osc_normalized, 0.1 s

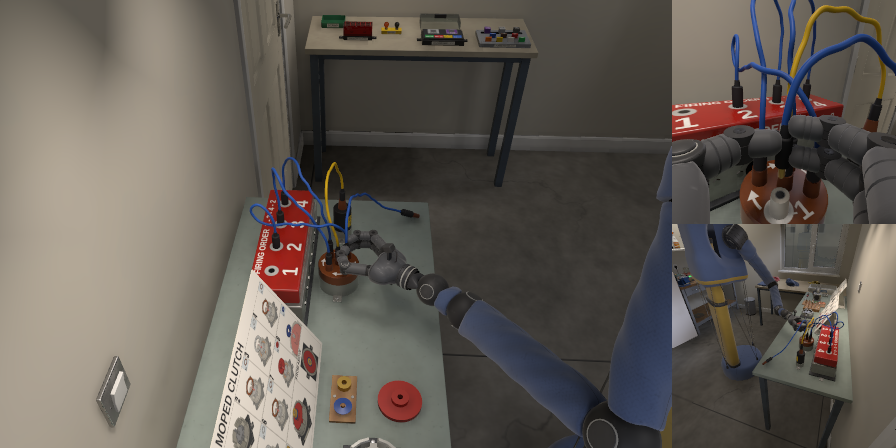R 224 -892 161, -4 -100 -3, -100 4 1, 4, tips 0 -13 157, 15 12 160, -15 14 161. Base. Camera 1105 -270 1193, -60 -44 -66, -59 81 -1

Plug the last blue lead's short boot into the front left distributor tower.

[0.000, 0.000, 0.000, 0.000, 0.000, 0.000, 1.00, 0.000, 0.000, 0.000, 0.000, 0.000, 0.000, 0.000, 0.000, 0.000, 0.000, 0.000, 0.000]
